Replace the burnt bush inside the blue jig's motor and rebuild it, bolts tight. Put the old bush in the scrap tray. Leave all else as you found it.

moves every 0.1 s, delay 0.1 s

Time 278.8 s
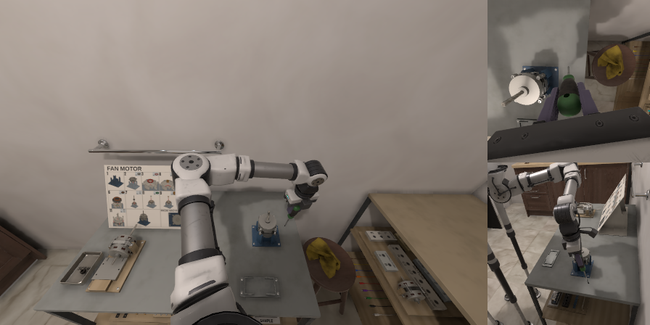C536 R554641356496598517597500523032e468570328

hold
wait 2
R499502508494500498500
R497501515489500496500
R496501519487500496500
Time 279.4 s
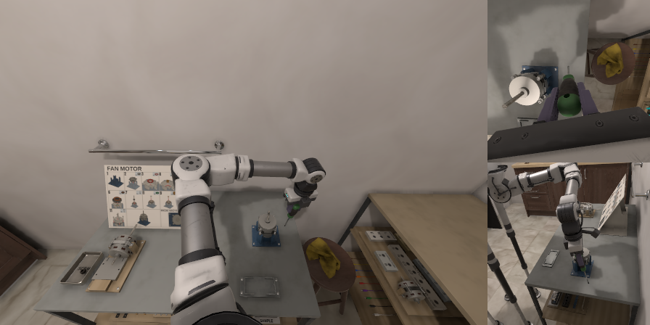C536 R553641358497599511597500523032e468571328

R497502519488500496500
R497503519488500496500
R497503517489500496500
R498504511
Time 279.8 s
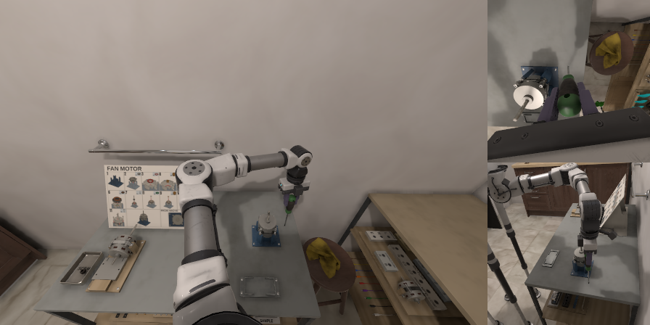C536 R552641365501600493597500523032e469576329

R500504505
hold
R501504501502500499500
hold
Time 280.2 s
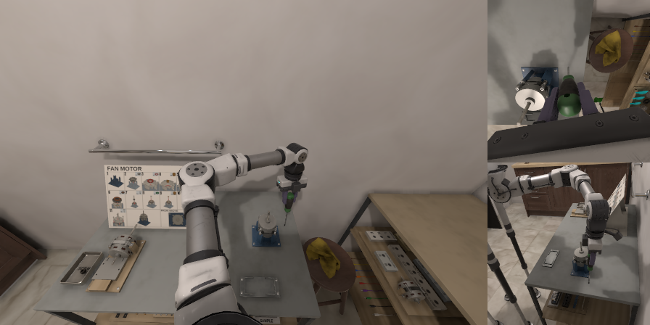C536 R551641367502599490597500523032e470578330

hold
hold
R501498501501501499490
R501492499501497500500
R502484494505477502500
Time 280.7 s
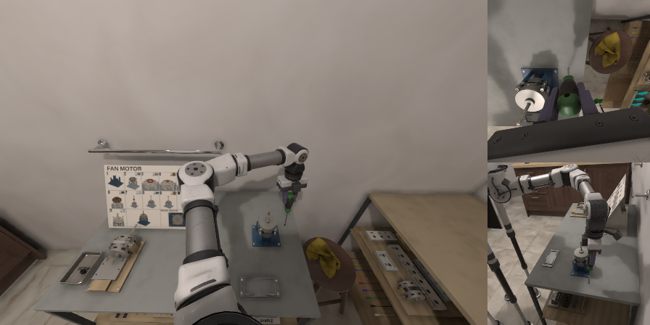C536 R551641367503600491597500523032e470577329

R502480488508455504500
R499479490507444504500
R495480496502441502500
R492481500500440500500
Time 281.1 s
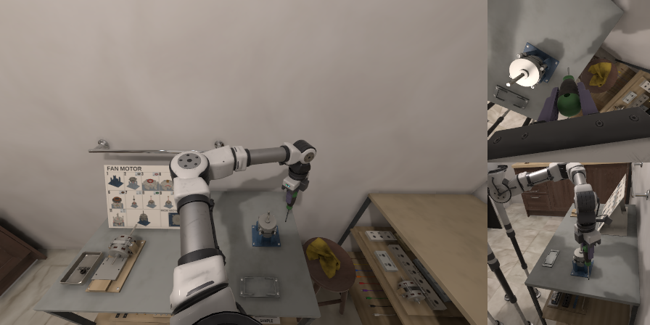C536 R551633364500600501565499576032e468569328

R491481500500439500500
R490481500500439500500
R490481500500439500500
R491482500500439500500
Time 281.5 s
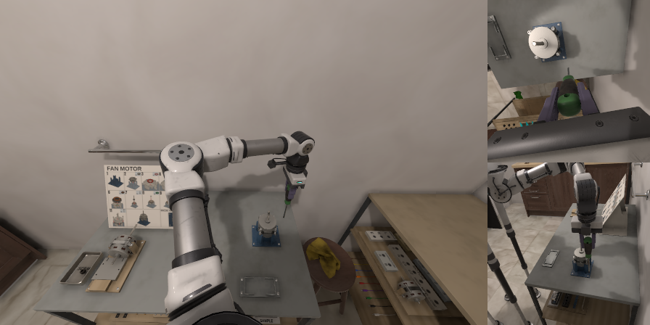C536 R548625364500600501483499598032e466560325

R491482499500440500500e492494494
R491482499500440500500e490502496
R491484499500440500500e491503497
R491485499500439500500e492498496
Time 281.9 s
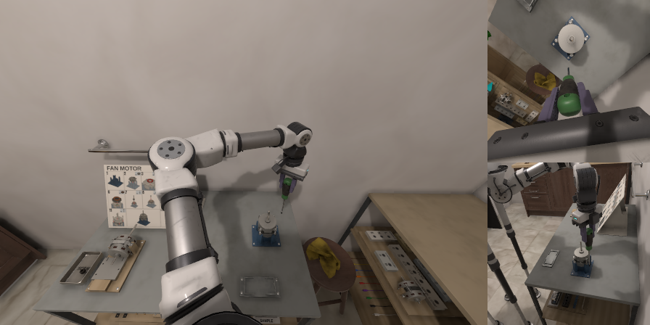C536 R544618364501600501419500559032e463556322

R491488497500439500500e491500496
R490490495500439500500e491496494
R489494494500440500500e489502495
R490495493500440500500e490498494
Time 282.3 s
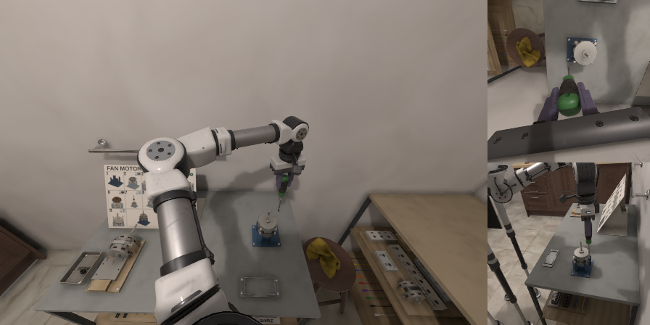C536 R540612362500600501407501464032e459555320

R490497493499439500500e491498494
R490499493499439500500e490499494
R491503493500442500500e491498494
R494506495500462501500
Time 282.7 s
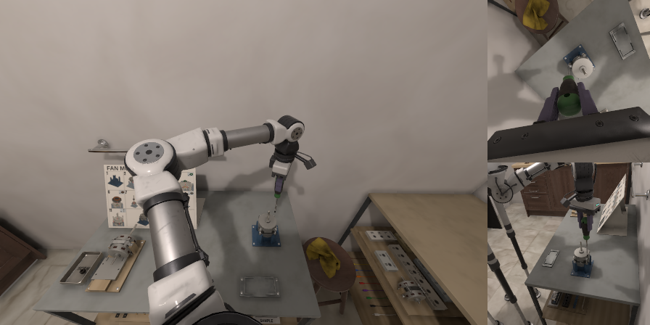C536 R535611359501600501467501405032e455555317

R498507498500484501500
R500505499
hold
hold
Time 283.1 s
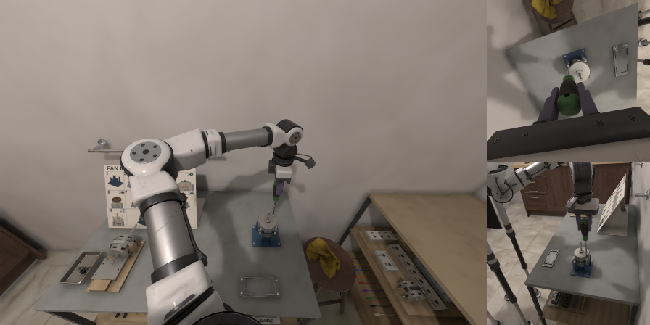C536 R534614358500600501491501400032e453554316

hold
R500504501
R500508501500500499500
R501507500
hold
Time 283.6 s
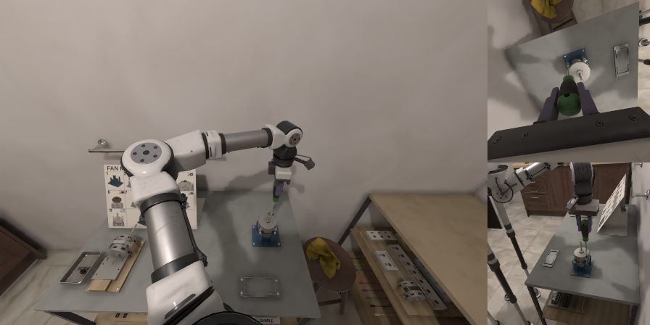C536 R534615359500600501491501400032e453555317

hold
hold
R500504500499524499500
R500504501499549499500
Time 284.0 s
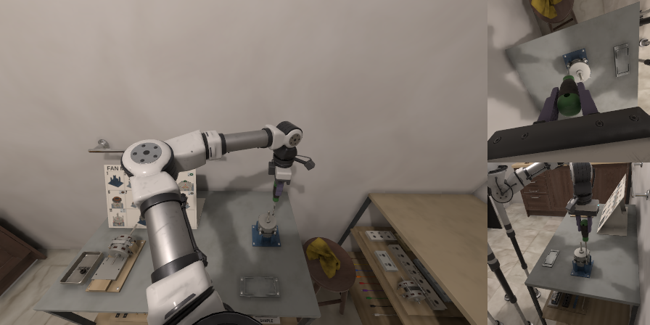C536 R535615359500600501491501400032e453555317

R500504501499560500500
R500504501499561500500
R500504501500561500500
R500504501499561500500
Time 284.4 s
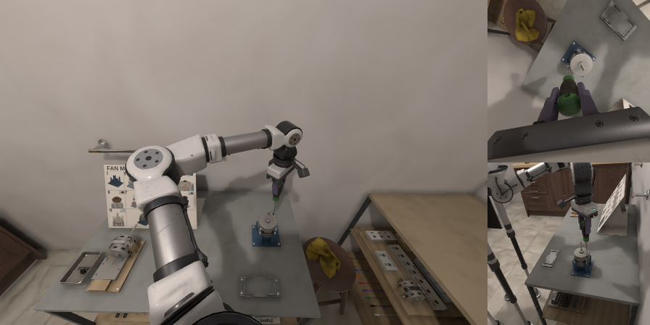C536 R535615359500600501424501435032e453560318

R501504501499561500500
R501504501500557500500
R500504500500537500500
R500504500500515500500
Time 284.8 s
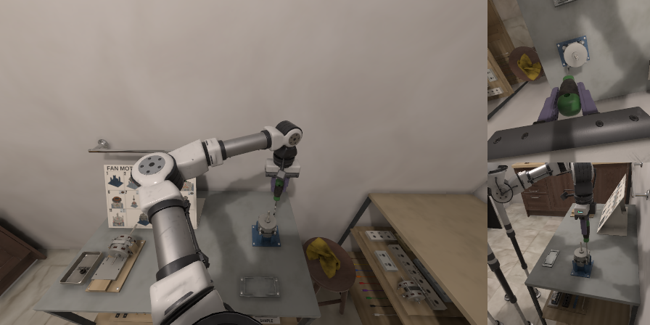C536 R535615359501600501401501514032e453565320

hold
hold
R500500501
R500496501500496501500
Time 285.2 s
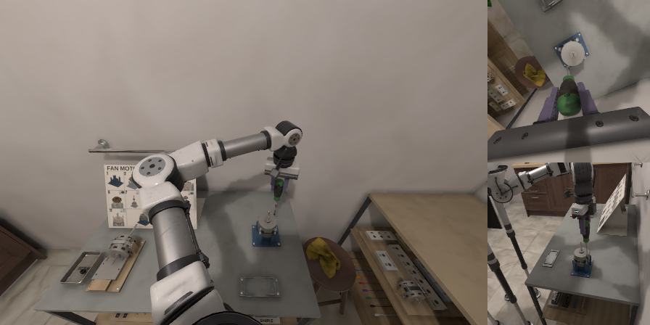C536 R535615359501600501404501527032e453566320

R499495500500476500500e502496500
R499497499500454500500
R498500499500442500500
R499500499500440500500
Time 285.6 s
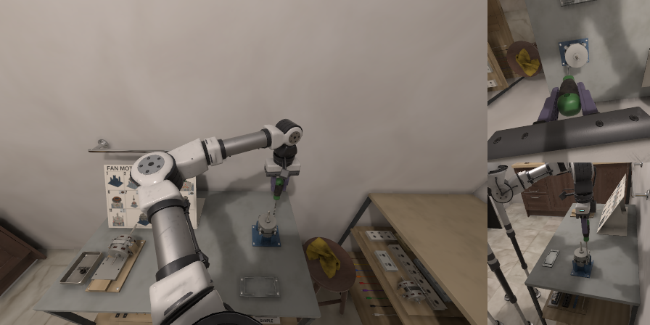C536 R535614359500600501401501483032e453564320

R499500499500440500500
R499500499500440500500
R499502499500440500500e500489496
R499503499500444500500
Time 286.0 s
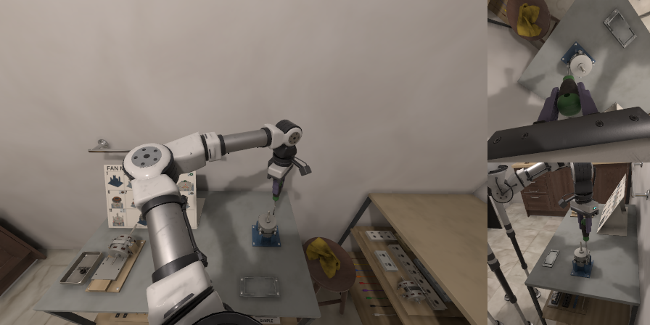C536 R534614359500600501450501414032e453557317

R500505499500464500500
R500504500500486500500
R500504500
R500504500499500500500
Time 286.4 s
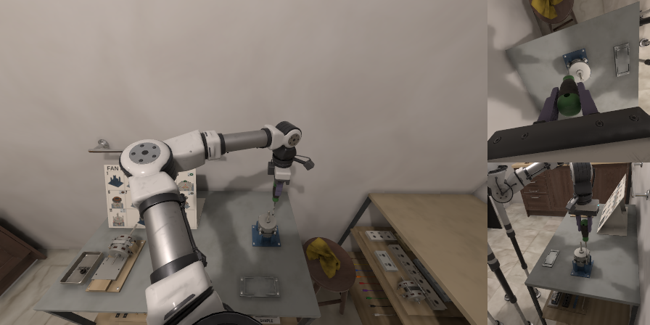C536 R534615359500600501491501400032e453555317

hold
hold
R500504500500525500500
R500504501500549500500
R500504502499561500500
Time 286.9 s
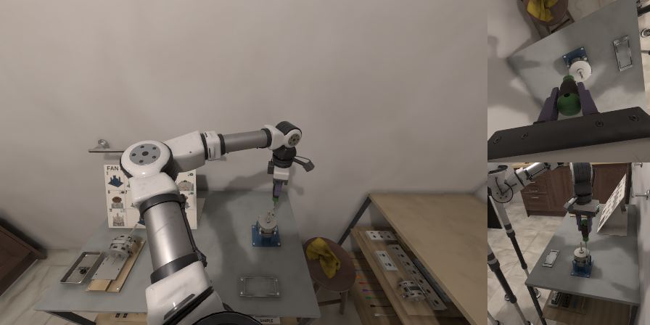C536 R534615359500600502469502405032e453555317

R500504502499562500500
R500504501499562500500
R500504500500561500500
R500504500500561501500
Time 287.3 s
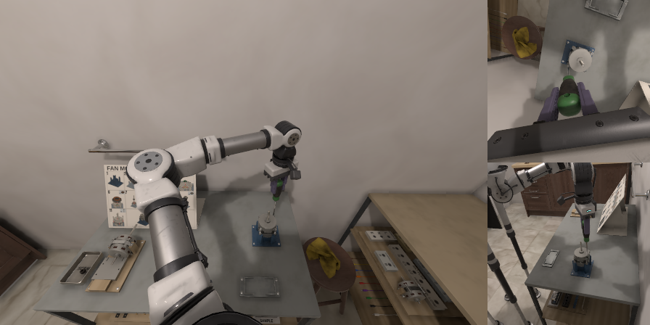C536 R534615359501600501407501463032e452561319

R500504501500558501500
R500504501499538501500
hold
R499504500500504501500
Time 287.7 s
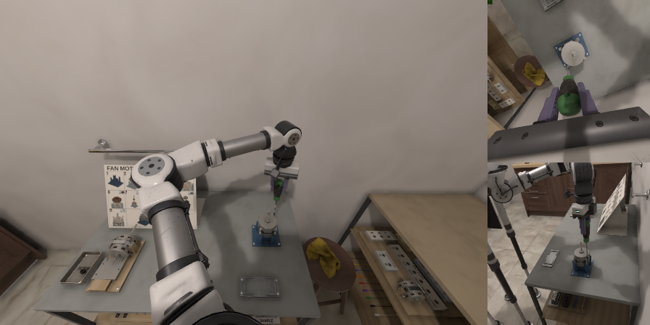C536 R535615359501600501403501526032e452566320

hold
hold
R500500500
R500496500500496501500
R500495500500476501500e502496500
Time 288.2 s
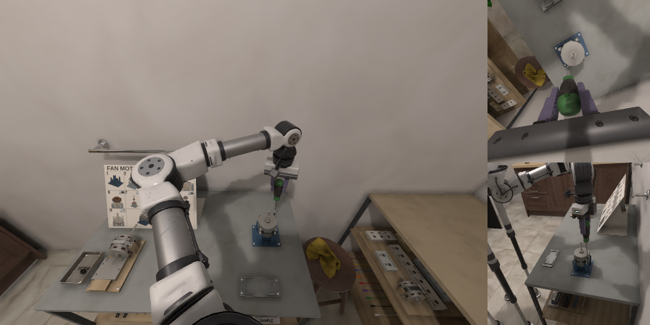C536 R535615359501600501404501527032e452566320

R500497500500454500500
R500500499500443500500
R500500499500440500500
R500500499500439500500
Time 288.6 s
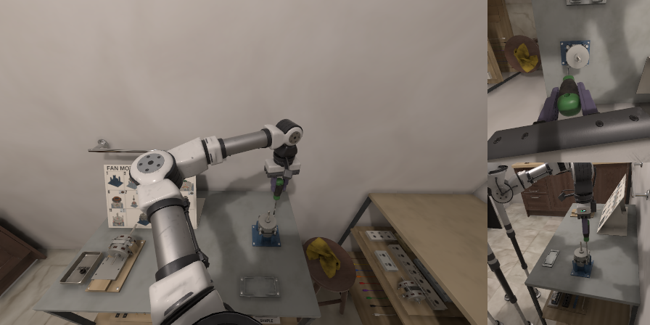C536 R535614359500600501404500473032e453562319

R500500499500439500500
R500502499500440500500e501487496
R500503499500444500500
R500505499500464500500
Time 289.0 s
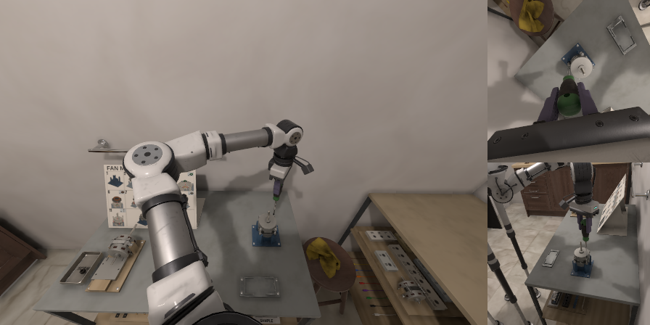C536 R535614359500600501459501409032e453556317

R500504500500486500500
R500504500
hold
hold
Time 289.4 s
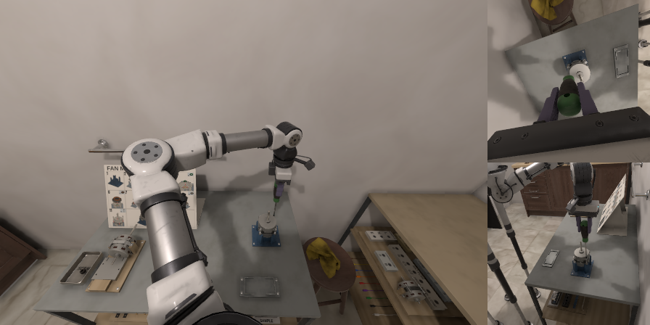C536 R535615358501600500491500400032e454554317

R500502500500524500500
R500502500500548500500
R500502501500559500500
R500502501500560500500
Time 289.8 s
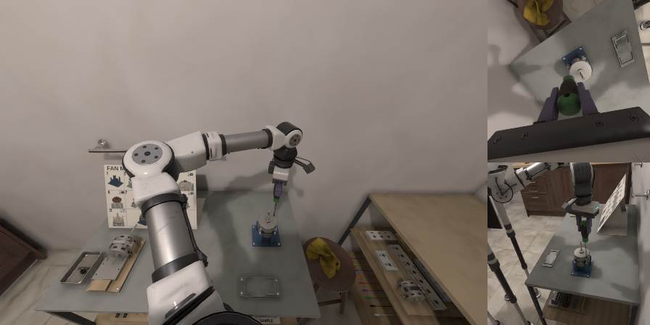C536 R535615358500600500460501409032e453556317

R500502501500560500500
R500502501501561499500
R500502501500561499500
R501502502500560499500e499517504
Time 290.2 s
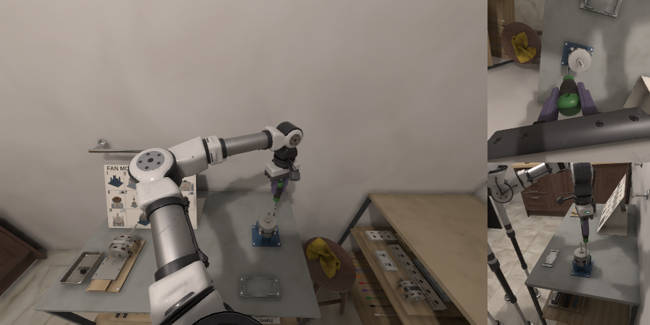C536 R535615358500600500404500470032e453562319

R501501501501560499500
R501501501501560499500
R502501501501560499500
R502501501500560499500
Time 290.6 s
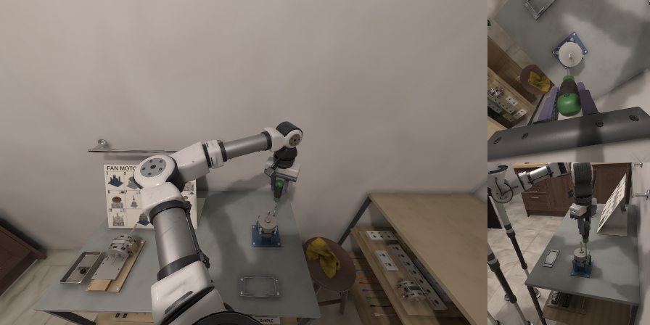C536 R535616359500600500415500553032e453567320

R502501501500559499500
R502501501500559499500
R502501500500559499500
R501501500500559498500e499503500
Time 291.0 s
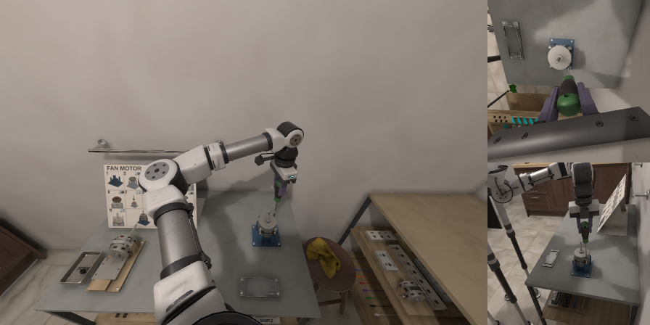C536 R535616359499600500485500599032e454571322

R501501500500559498500e497497498
R501501500500559499500
R501501500500560499500
R501501500500560499500
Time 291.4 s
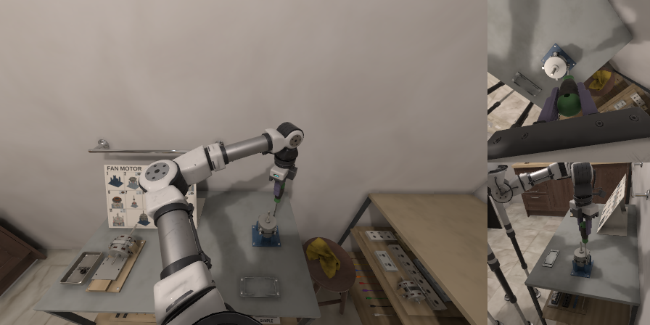C536 R536616359500600500565500576032e454571322

R501501500500559499500e498502499
R501500499500555499500e497493497
R501496500500535499500
R501493500500510499500
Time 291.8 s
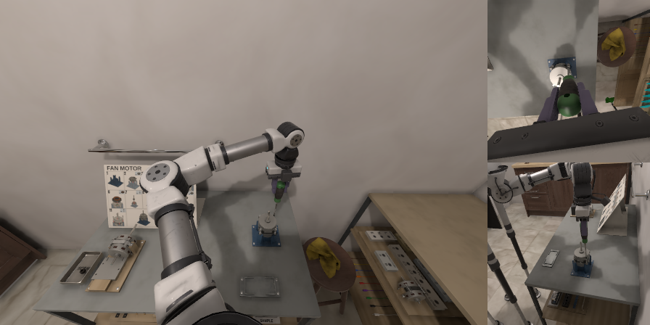C536 R536616358499600500600501502032e454571322

R501493500500477499500
R499497501500452500500
R499500501500440500500
R499500501500438500500
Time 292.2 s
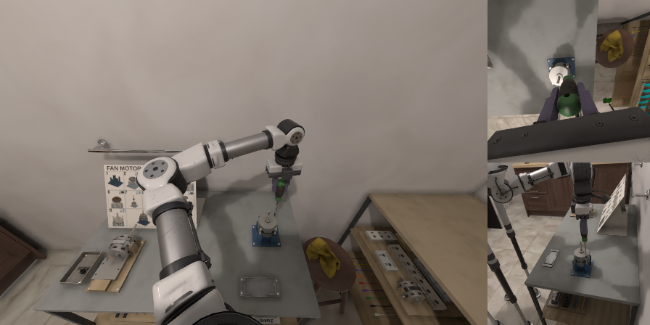C536 R536614358500600500597500525031e454568321

R500500500500438500500
R500500500500438500500
R500500501500438500500
R499499501500439500500e500493498
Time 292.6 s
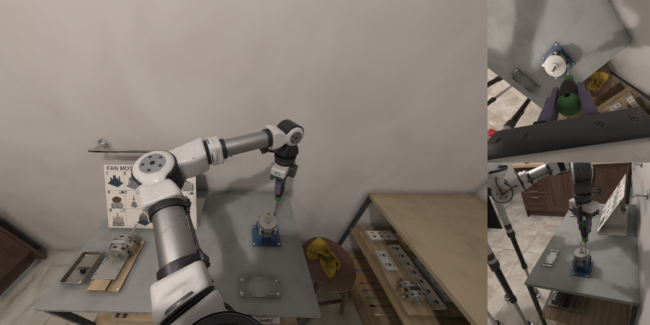C536 R536614359500600500541499591031e453563320

R499499500500439500500
R499500500500438500500
R499500500500438500500
R499500499500438500500
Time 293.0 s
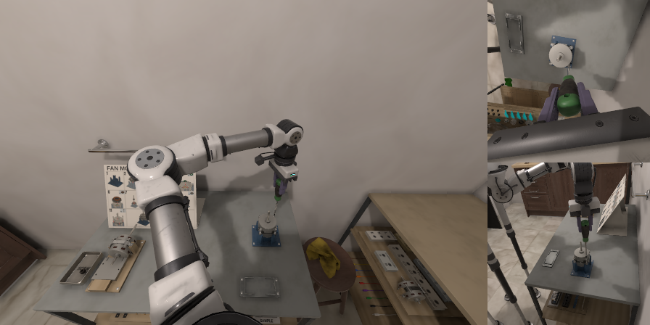C536 R535614359501600500455500589031e454559318

R499499499500438500500e500497499
R499500499500438501500e499502500
R500501500500438500500e500501500
R500500499500438500500e502495499
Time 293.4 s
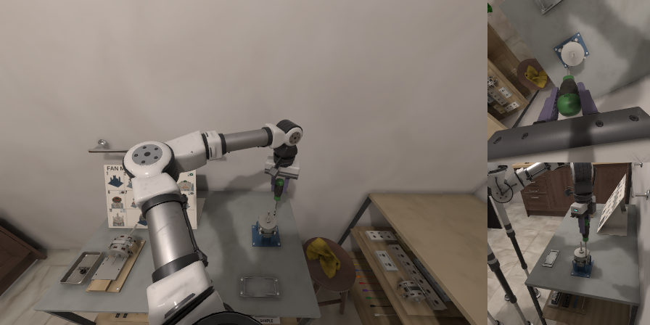C536 R535614359501600500402501520031e453556317

R500499499500438500500e499503501
R500500499500438501500e500502501
R500501500500438501500e500500500
R500500500500438500500e500500500
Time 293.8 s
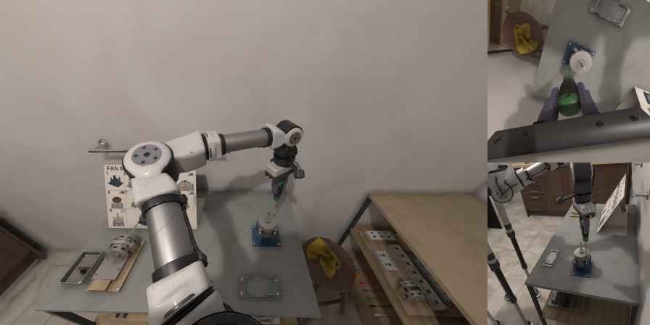C536 R535614358501600501423501436031e453556317

R501501499500438500500
R500503499500442500500e502491497
R501504500500463500500
R500505500500486500500
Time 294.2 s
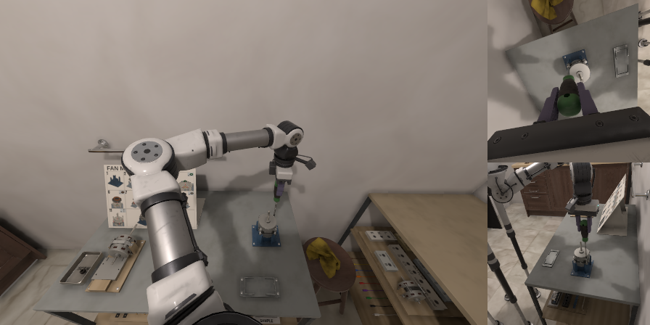C536 R535615358500600501500501400031e454554316

hold
R500502500500500499500
hold
hold
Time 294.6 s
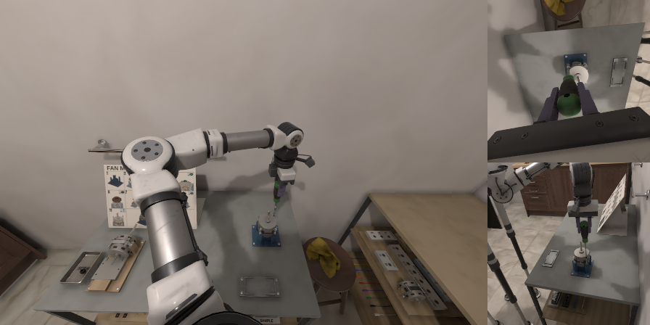C536 R535615358500600501513501401031e454553316

R500501500500525500500
R500502501500550500500
R500502501500562500500
R500501501500562499500
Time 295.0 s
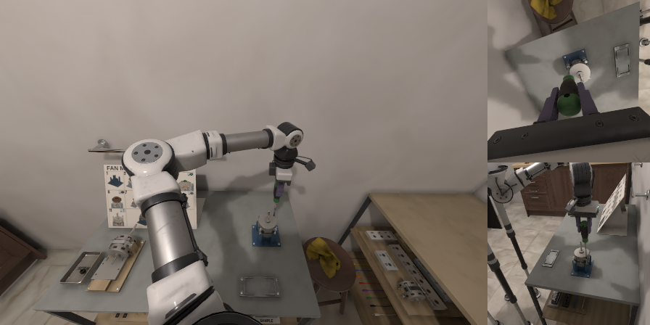C536 R535615358500600501479501402031e454555317

R500501501500563499500
R500501501500563499500
R500501501500563499500
R501501501500562499500
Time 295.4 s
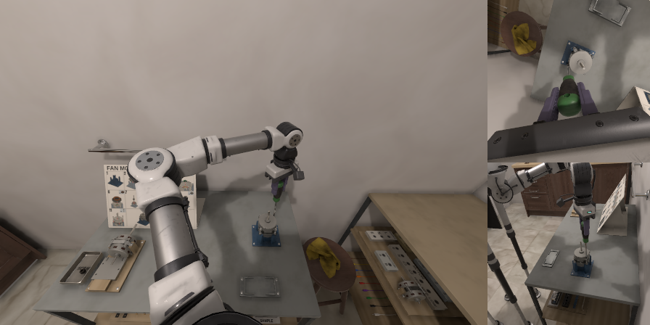C536 R535616358500600501410500456031e453562319

R501501501500562500500
R501501501500562500500e500516504
R501501501500562499500
R501501501500562499500
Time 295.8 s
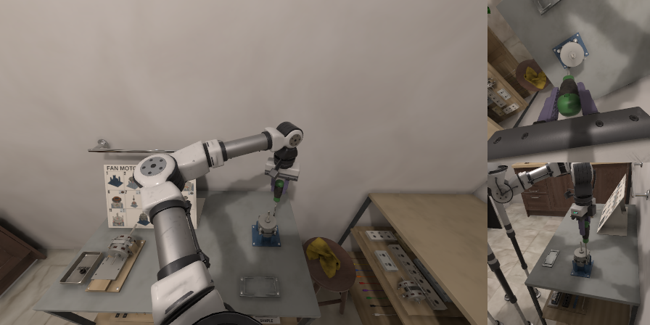C536 R535616359500600500409500542031e453567321

R501501500500562499500
R501501500500562499500
R501501500500562499500
R501501500500562499500e499502500
